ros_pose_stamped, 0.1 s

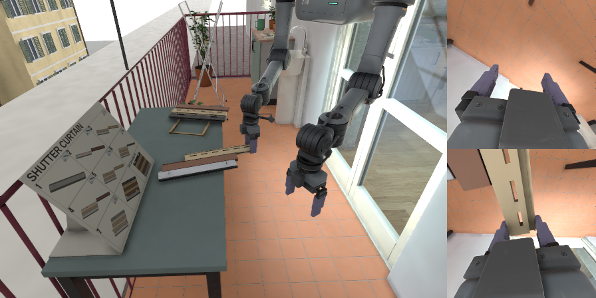R 368 -21 14, -2 0 -100, -26 -96 1, 55. L 479 401 90, 0 0 -100, 0 -100 0, 94. Base. Camera 947 777 639, -41 -74 -54, -87 50 -3
right_pose: {position: {x: 0.3676, y: -0.0213, z: 0.0140}, orientation: {x: 0.991, y: -0.133, z: -0.009, w: 0.003}}
right_gripper: {position: 0.0552}
left_pose: {position: {x: 0.4794, y: 0.4009, z: 0.0902}, orientation: {x: -1.000, y: 0.000, z: 0.000, w: 0.000}}
left_gripper: {position: 0.0940}
base: {forward: 0.0000, left: 0.0000, turn_left: 0.000}

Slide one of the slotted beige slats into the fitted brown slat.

right_pose: {position: {x: 0.3676, y: -0.0213, z: 0.0139}, orientation: {x: 0.991, y: -0.133, z: -0.008, w: 0.003}}
right_gripper: {position: 0.0702}
left_pose: {position: {x: 0.4796, y: 0.4009, z: 0.0902}, orientation: {x: -1.000, y: 0.000, z: 0.000, w: 0.000}}
